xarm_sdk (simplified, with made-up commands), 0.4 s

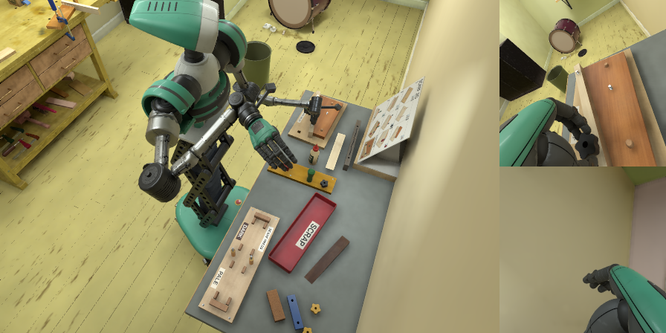R 480 -297 610, 81 -14 -57, 32 -71 63, 96, tips 15 -12 123, 21 106 124, 4 106 125, -13 107 122, -28 104 102. L 410 361 106, 4 1 -100, 34 -94 1, 29, tips 16 -25 124, 24 -69 125, 7 -69 125, -10 -43 56, -22 -42 51. Base. Camera 627 -888 1375, -25 54 -81, 91 42 0
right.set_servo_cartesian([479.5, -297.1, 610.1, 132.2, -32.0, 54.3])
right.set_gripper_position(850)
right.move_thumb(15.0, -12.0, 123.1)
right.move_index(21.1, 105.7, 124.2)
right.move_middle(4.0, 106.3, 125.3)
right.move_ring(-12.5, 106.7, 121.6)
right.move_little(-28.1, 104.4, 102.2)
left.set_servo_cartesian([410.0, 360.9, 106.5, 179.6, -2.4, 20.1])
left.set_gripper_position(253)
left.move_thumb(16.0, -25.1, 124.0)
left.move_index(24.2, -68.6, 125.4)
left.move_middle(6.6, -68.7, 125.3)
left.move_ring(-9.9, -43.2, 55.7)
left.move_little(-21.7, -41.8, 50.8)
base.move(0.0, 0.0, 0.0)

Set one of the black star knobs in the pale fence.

right.set_servo_cartesian([479.3, -297.1, 610.1, 132.2, -32.0, 54.3])
right.move_ring(-12.6, 106.7, 121.6)
left.set_servo_cartesian([408.8, 361.5, 98.2, 179.7, -2.9, 20.1])
left.set_gripper_position(122)
left.move_thumb(17.1, -36.0, 121.4)
left.move_index(23.2, -64.4, 124.5)
left.move_middle(6.3, -62.5, 123.3)
left.move_ring(-10.1, -43.5, 55.5)
left.move_little(-21.2, -41.3, 51.7)
base.move(0.1, -0.1, 0.0)
